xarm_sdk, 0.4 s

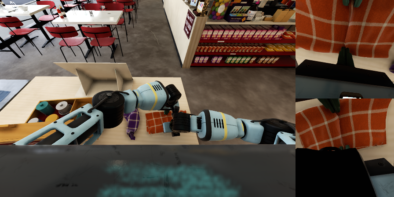R 358 -132 16, 27 3 -96, 10 -99 0, 9. L 472 -120 14, 7 0 -100, 1 100 0, 2. Base. Head 0 52. Camera 107 0 623, 62 0 -78, 0 -100 0
right.set_servo_cartesian([358.4, -132.2, 16.2, 179.9, -15.8, 5.9])
right.set_gripper_position(67)
left.set_servo_cartesian([472.1, -120.1, 14.1, -179.9, 4.3, 179.4])
left.set_gripper_position(12)
base.move(0.0, 0.0, 0.0)
head.move(-0.1, 51.5)

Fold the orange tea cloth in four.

right.set_servo_cartesian([358.2, -132.1, 18.9, 179.9, -15.8, 5.9])
right.set_gripper_position(183)
left.set_servo_cartesian([472.0, -119.9, 12.1, -179.9, 4.3, 179.4])
left.set_gripper_position(1)
base.move(0.0, 0.2, 0.0)
head.move(-0.3, 51.5)
